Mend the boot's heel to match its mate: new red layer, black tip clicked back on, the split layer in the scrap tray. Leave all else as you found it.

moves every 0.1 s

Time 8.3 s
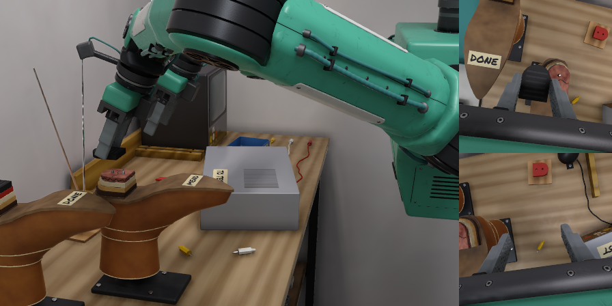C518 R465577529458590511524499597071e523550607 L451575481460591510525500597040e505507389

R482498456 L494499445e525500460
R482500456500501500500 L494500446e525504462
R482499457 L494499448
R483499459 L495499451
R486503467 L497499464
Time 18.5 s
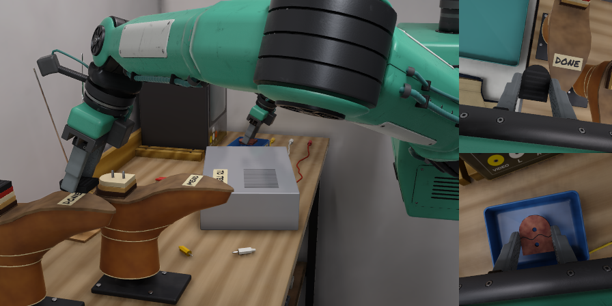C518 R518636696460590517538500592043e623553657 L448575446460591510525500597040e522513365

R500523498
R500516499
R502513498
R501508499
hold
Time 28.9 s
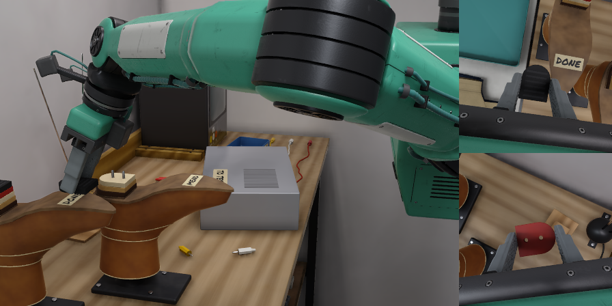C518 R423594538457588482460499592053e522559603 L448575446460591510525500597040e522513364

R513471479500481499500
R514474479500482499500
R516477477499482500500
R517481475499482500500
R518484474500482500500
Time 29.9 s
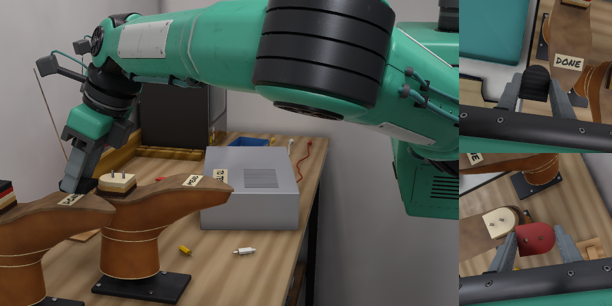C518 R442577509479589459411500545053e518554595 L448575446460591510525500597040e522513364

R522500469500483500500
R519503475500486500500
R515507480500490500500
R511510487
R507511491500498500500
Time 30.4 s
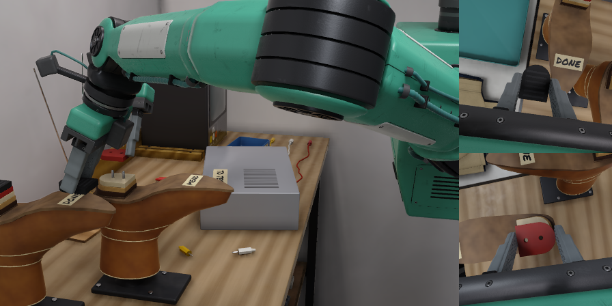C518 R451580496488589455403500524053e516556590 L448575446460591510525500597040e522513364

R504507496
hold
hold
hold
R501499499499501500500
R501501497
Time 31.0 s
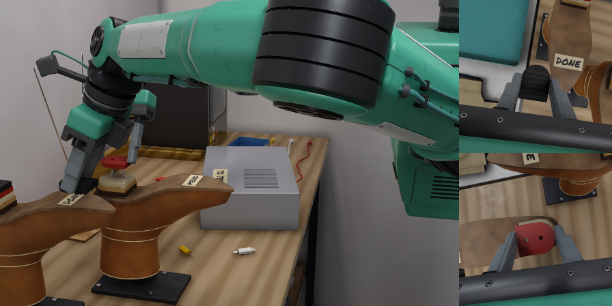C518 R452583495489589455403500524053e516557589 L448575446460591510525500597040e522513364

R501502497499500500500
R501502499
R501503500
R501504501
R502504501
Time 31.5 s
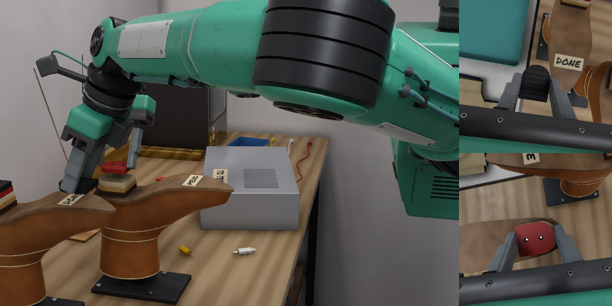C518 R452585494489588454403500524053e516559589 L448575446460591510525500597040e522513364

R502504501
R501505501
R501507501
R501506501
R502504501
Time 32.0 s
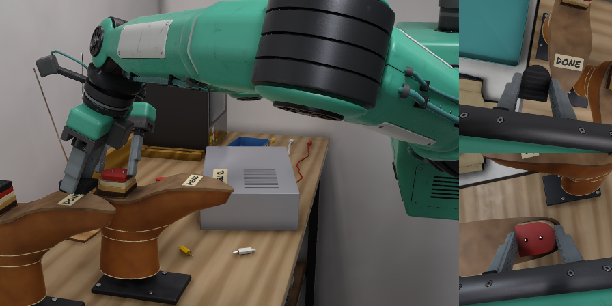C518 R451588494489588454403500524053e516561589 L448575446460591510525500597040e522513364

hold
R502500501
hold
hold
R501500501500500500516
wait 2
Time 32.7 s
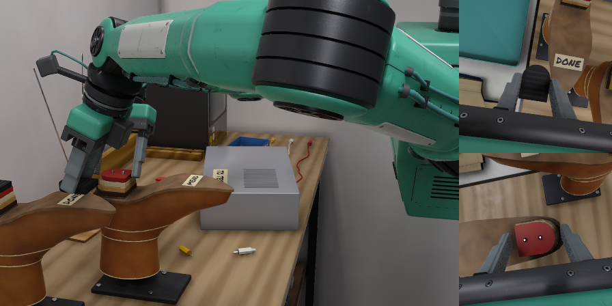C518 R451589494488588454403500524069e516561589 L448575446460591510525500597040e522513364

hold
R502495500
R502488500
R504479505 L502499504
R507470513 L503499510
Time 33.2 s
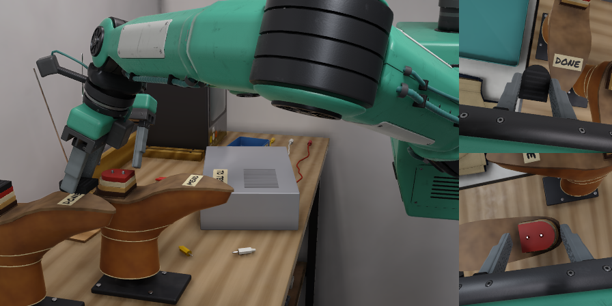C518 R452583495489588454403500524069e516559590 L448575447460591510525500597040e522513365

R512473525 L504500520e488497513
R518484539 L506501533
R522495548 L507502542
R523498550 L507501547501501501500
R523498549 L508502548e478490536
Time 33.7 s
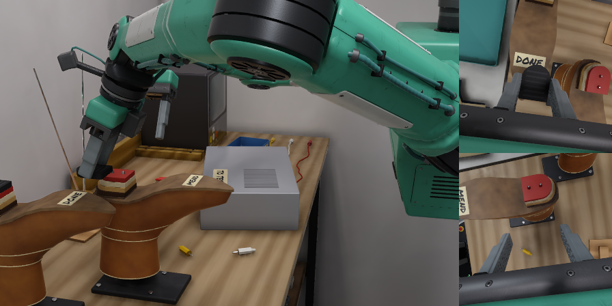C518 R461577518488588454403500524069e524557608 L450576467460591511525500597040e513507377

R523497547 L508502548e477492540
R523498546 L508503547e478492542
R522499546 L507502547e481492542
R519498538 L507505542e483496539
R513498526 L506509533e484505530
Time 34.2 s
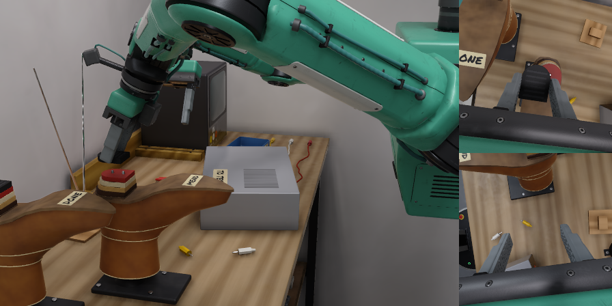C518 R471576541488588454403500524069e539559627 L452579491460591511525500597040e503502398

R507499513 L504511521e484517519
L502511511e486522509
R501499499 L501508505e490518505
hold
hold
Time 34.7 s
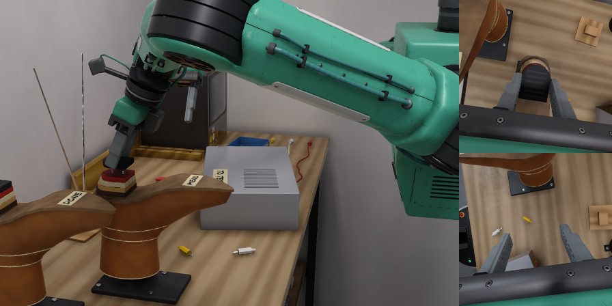C518 R472576543489588454403500524069e541559630 L453583496460591511525499597040e497509402

hold
hold
hold
R500500498 L500500498
L501500498
hold
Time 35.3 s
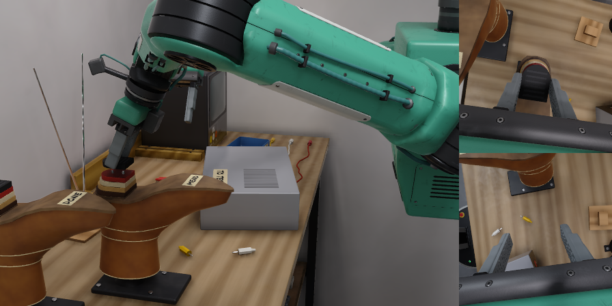C518 R472576543489588454403500524069e541560629 L453583496460591511525499597040e497509402

hold
hold
L500502500500499500500
L500505501499498499500e495508504
L501505501
L501504500500500500500
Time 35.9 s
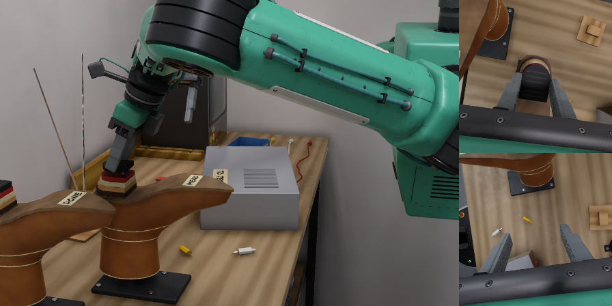C518 R472576543489588454403500524069e541560629 L453585496461591510524500597040e496511403

L501504500
L501505499
L501507500e496508502
L500509500500500499500e495511502
L500514499500500498500
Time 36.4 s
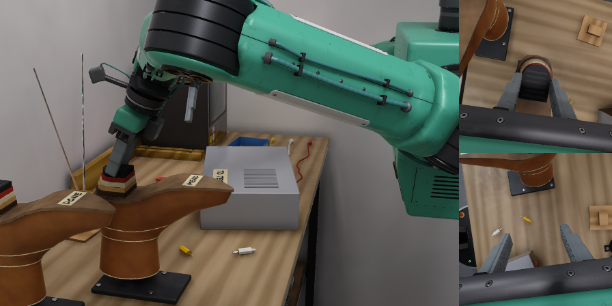C518 R472576543489588454403500524069e541559629 L452587496460591510524500597040e495513403

L500518498500500497500
L500519498
hold
hold
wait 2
L500519498499500497522
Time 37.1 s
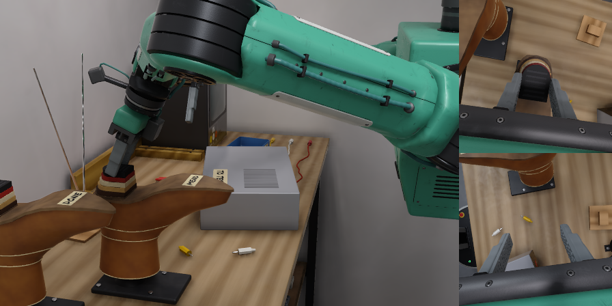C518 R472576543489588454403500524069e541560629 L452587496460591511524499597040e495514403

hold
hold
hold
L504493500
L504486499
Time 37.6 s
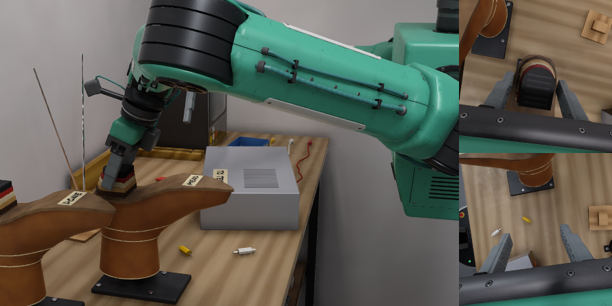C518 R472576543489588454403500524069e541560629 L452591496463592510524499597062e495515403

L503478495500500500518
L503470489e511481491
L506471476e517478480
L511480461e520489465
L514489453e521502456
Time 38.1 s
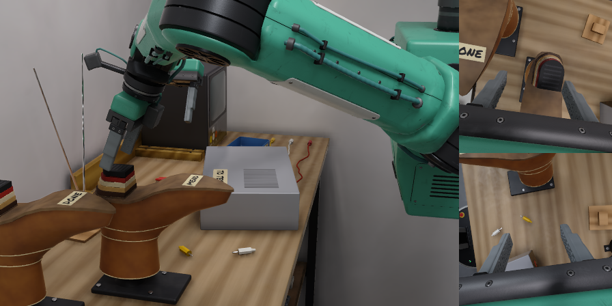C518 R472576543489588454403500524069e541559629 L455579486463592510524499597080e502507393

L514493451e525499458
L511494460e524494469
L508495474e517496479
L505498486
hold
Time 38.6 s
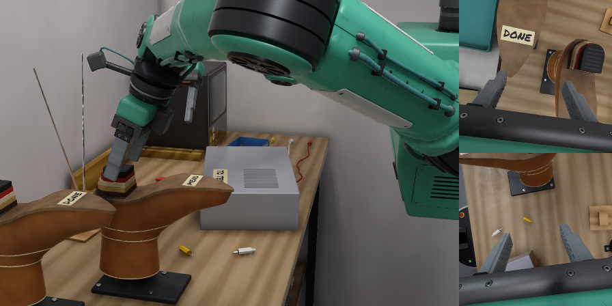C518 R472576543489588454403500524069e541560629 L460577468463592510524499597080e514506377

hold
hold
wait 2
L502499500
hold
L502498500
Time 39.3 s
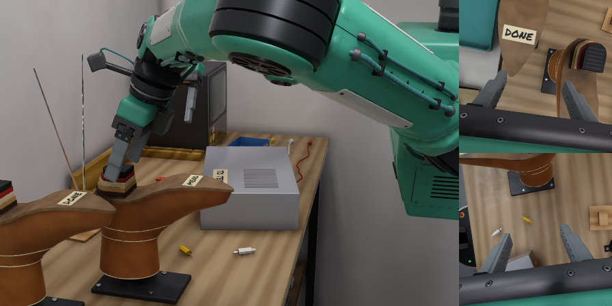C518 R472576543489588454403500524069e541560629 L461577468463592510524499597080e514506377

hold
L501499501
hold
L501499501500500501460
L500499505500500501460
